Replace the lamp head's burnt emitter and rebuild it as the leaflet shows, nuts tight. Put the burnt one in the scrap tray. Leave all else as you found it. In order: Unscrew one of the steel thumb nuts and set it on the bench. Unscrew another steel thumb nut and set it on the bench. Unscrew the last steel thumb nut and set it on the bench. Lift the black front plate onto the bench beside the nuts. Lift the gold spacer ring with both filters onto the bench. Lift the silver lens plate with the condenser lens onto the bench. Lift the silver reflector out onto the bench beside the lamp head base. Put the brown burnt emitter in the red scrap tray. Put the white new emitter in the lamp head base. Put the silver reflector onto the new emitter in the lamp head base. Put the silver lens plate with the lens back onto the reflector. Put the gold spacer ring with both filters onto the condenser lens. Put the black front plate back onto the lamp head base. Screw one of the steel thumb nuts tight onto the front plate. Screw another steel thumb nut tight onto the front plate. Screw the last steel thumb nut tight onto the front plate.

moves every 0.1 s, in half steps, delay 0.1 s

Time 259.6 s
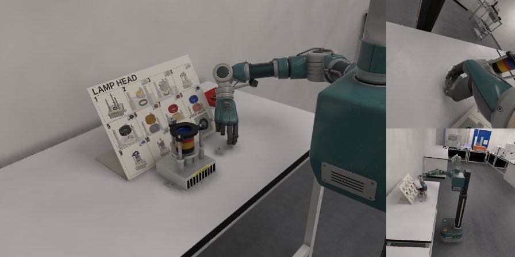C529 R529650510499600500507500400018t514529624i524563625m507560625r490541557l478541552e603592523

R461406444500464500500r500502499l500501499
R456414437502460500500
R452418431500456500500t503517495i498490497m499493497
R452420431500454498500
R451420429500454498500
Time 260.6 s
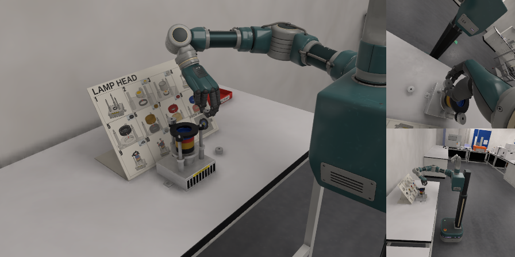C529 R507609480500600500567500426017t514529624i524563626m506560625r490543556l478542551e565567509

R483520476500490500500e476508483
R492534487
R497528494
hold
hold
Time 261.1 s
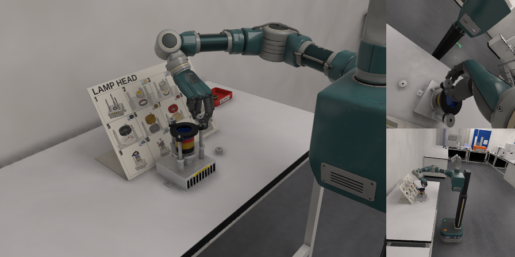C529 R504614476500600500572500431017t514529624i524563626m506560625r490543556l478542551e562569507

hold
hold
R502506496
R502512496500502500500t503517495i498488496
R500512496500520500500
R500504498500542500500
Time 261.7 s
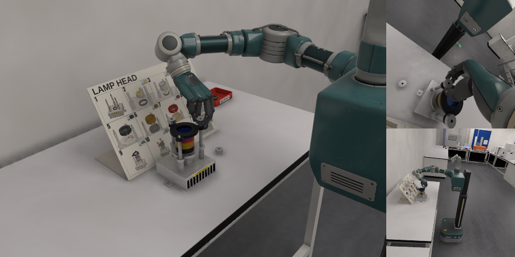C529 R504615475500600500571500430017t514529624i524563626m506560625r490543556l478542551e563571507

R500500500500572500500e550504534
R500500500500594500500
R500500500500606500500t505518495i497489496m500494498e582498547
R500500502498608500500e590492544
R500500502498608500500
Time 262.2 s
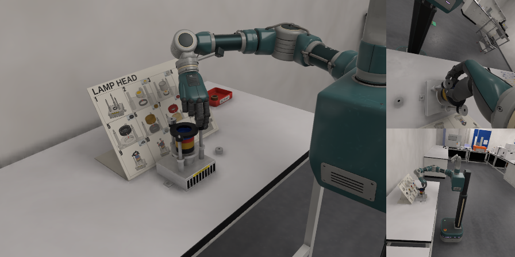C529 R504616475500600500508500400017t513529624i524563625m506560625r490543556l478542551e580570517

R500500500500606502500e586474528
R500500500500588502500
R502500498498564502500
R500498498498536500500
R500496498500514500500
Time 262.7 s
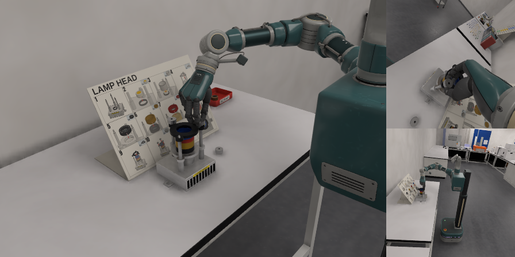C529 R504616476500600500438499421017t514530624i524563625m506560625r490543556l478542551e595565521

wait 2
Rt502509498i499494498m500497499
Rt499500500i500499500m500499500
Rt500499500i500501500m500501500
Rt500499500i500501500m500502500
R502500498t500498500i500502500m500502500
R505500495t500498500i500502500m500503500
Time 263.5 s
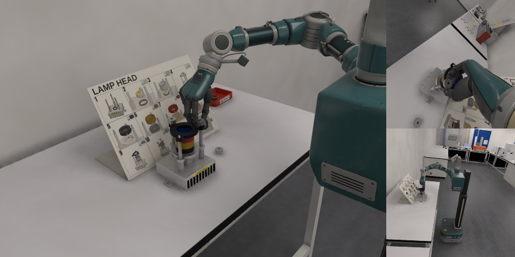C529 R504616476500600500436500423022t515527624i524566626m506563626r490543556l478542551e595564521

R522498485t500495500i500506500m500508500r500499504l500499503e516492502
R542496477i500505500m500508500e533488504
R548496482i500503500m500506499r500498507l501498506
R538498499m500502500
R503500526m501500500r500501503l500500503
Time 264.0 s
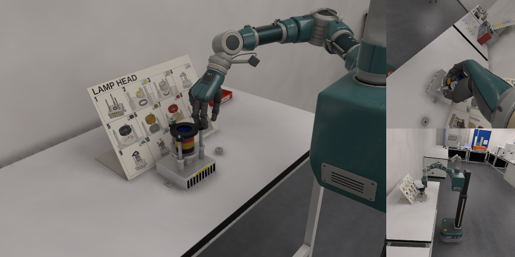C529 R512615474499600500436500423034t514523624i524571626m506572625r490541563l479539557e602563522

R467500544m500499500r500500502l500500502
R441500549
R427502545m497491498e448502490
R434504502i498494499m498487497r500499501l501500501
R454500449i497490498m500497499
